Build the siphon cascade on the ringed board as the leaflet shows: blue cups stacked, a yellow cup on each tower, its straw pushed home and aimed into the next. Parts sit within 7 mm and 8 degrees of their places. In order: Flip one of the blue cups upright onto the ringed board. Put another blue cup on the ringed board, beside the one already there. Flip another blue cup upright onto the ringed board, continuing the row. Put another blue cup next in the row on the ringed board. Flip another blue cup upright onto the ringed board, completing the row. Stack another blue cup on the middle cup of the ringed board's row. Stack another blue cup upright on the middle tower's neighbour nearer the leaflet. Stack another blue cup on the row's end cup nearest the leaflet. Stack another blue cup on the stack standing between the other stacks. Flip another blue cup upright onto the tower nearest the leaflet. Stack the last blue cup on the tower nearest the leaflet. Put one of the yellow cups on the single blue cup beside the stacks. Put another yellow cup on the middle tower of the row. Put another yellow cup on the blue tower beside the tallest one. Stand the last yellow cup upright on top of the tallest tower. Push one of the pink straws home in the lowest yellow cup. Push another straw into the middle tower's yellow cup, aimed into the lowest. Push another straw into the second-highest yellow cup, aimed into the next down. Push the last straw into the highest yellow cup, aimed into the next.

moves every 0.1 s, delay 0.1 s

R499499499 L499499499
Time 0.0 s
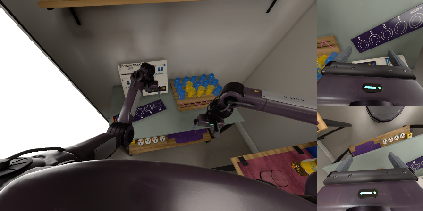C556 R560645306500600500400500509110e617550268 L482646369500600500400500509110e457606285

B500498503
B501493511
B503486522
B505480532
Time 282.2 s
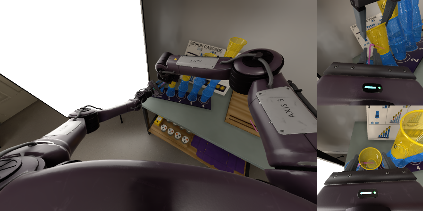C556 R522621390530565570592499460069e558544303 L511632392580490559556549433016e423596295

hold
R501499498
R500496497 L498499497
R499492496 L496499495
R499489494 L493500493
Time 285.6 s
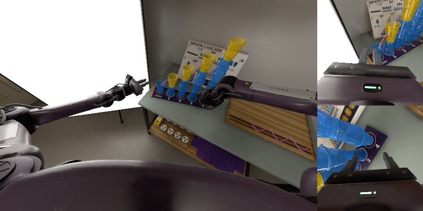C556 R574638352521582553530546416078e613550275 L476622382563528572570521431016e384574281

R552501481498520515500e524501460 L478490495490493501500
R551500482498522516500e518501463 L478489495491493502500
R551501482498523516500e513501466 L479490495491493502500
R551502481497525515500 L479489495491493501500
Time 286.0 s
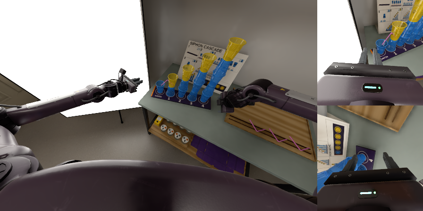C556 R597638344516588544490546412078e623550256 L467618380555540573576513436016e378567277

R551503481496527515462 L479489494492493501500
R550503482496529516500 L479489495492493501500
R549504483495530516500 L479490495492492501500
R547506483494533515500 L479489495492492501500
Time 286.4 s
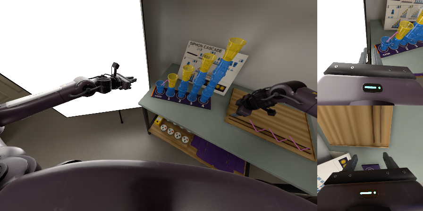C556 R619640336511594533444533424072e627550245 L458613378546550573583506444016e375562273

R545507484493535514500 L479489495492493502500
R543508485493536513500 L479489494492493502500
R540509485492535512500 L479489494493492501500
R536508487493532510500e494500522 L481490495494493501500
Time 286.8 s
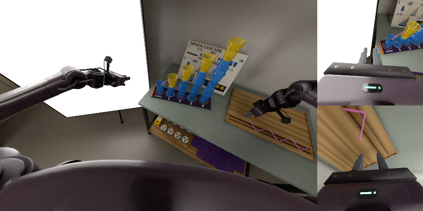C556 R639644329504598519408511462040e626551246 L448609375536560572589502454016e373558270

R529507489494527507500e494501523 L484490495494494501500
R518508493496516503500 L488493496496495501500
R507510496498506501500 L492495497498497501500
R501506499499502500500 L496498498
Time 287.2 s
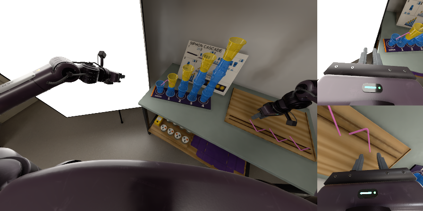C556 R650648326499599511400500494040e624552253 L442605374529565570592500462016e372555268

hold
L499499499
hold
hold
hold
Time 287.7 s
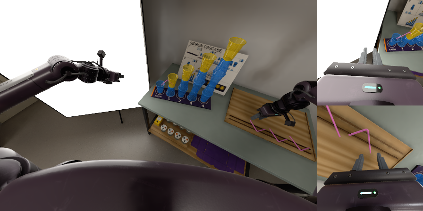C556 R650649326499599510400500495040e624553255 L442604374529566570592500462016e372555268

L499500499
R498498500
L498500499
hold
L499500499
hold
R498501499500500500475
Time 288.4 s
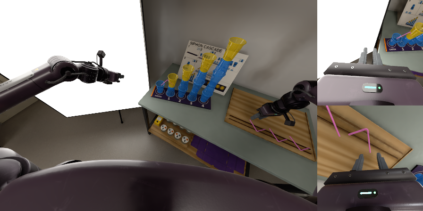C556 R650649326499599510400500495040e624553255 L442605374529566570592500462016e372555268

R498506500
R499512501500499500500
R499517501
R499518501
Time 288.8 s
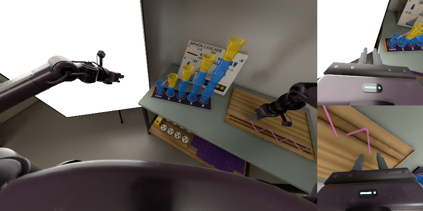C556 R650653326499600510400500494031e623554256 L442605374529566570592500462016e372555268

R499516500
R499511499
R499505498
R499502499
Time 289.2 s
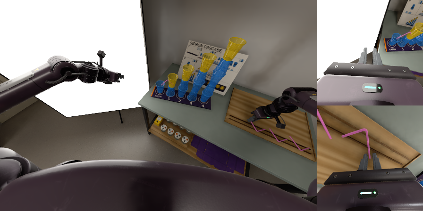C556 R650660327499600510400500494015e621557259 L442605374529566570592500462016e372555268

hold
R499499499
R500498499500499499485
hold
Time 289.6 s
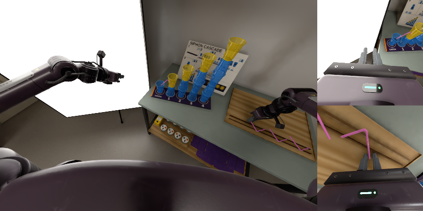C556 R650660327499600510400500494015e621558259 L442605374529566570592500462016e372555268

R499499498500500500500
hold
R499499499
hold
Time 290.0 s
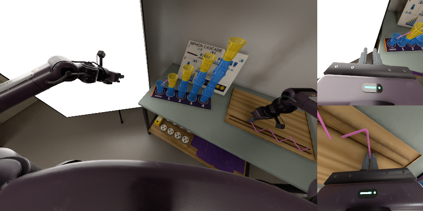C556 R650660327499600510400500494004e622557259 L442605374529566570592500462016e372555268

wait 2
R499496499 L505501497498498496506
R499493499 L512502494495496491500
R499485499 L522504490492494484500
R497478500502500501500 L531506488489491478500
